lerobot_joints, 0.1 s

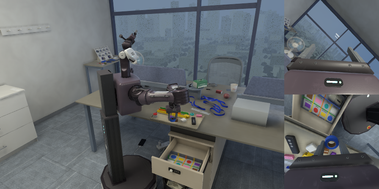R joints 113 58 -114 133 -71 5 94, 362 -175 381, 5 13 -99, -94 35 0, 45. L joints 78 57 0 133 -2 -108 56, 295 441 999, 56 77 30, 46 -60 65, 110. Torso joints 595. Base. Camera -390 -1376 1179, 35 86 -38, 92 -40 -5
{"right_j1.pos": 112.8, "right_j2.pos": 58.5, "right_j3.pos": -114.0, "right_j4.pos": 133.3, "right_j5.pos": -70.7, "right_j6.pos": 5.0, "right_j7.pos": 94.2, "right_grip.pos": 41, "left_j1.pos": 77.6, "left_j2.pos": 57.2, "left_j3.pos": -0.2, "left_j4.pos": 133.0, "left_j5.pos": -2.1, "left_j6.pos": -108.2, "left_j7.pos": 56.4, "left_grip.pos": 100, "t1.pos": 595.3, "forward.pos": 0.0, "left.pos": 0.0, "turn_left.pos": 0.0}

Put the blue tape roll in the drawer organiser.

{"right_j1.pos": 110.4, "right_j2.pos": 67.1, "right_j3.pos": -117.7, "right_j4.pos": 133.9, "right_j5.pos": -70.5, "right_j6.pos": 0.1, "right_j7.pos": 83.9, "right_grip.pos": 38, "left_j1.pos": 77.6, "left_j2.pos": 57.2, "left_j3.pos": -0.3, "left_j4.pos": 132.9, "left_j5.pos": -2.1, "left_j6.pos": -108.3, "left_j7.pos": 56.5, "left_grip.pos": 100, "t1.pos": 595.2, "forward.pos": 0.0, "left.pos": 0.0, "turn_left.pos": 0.0}
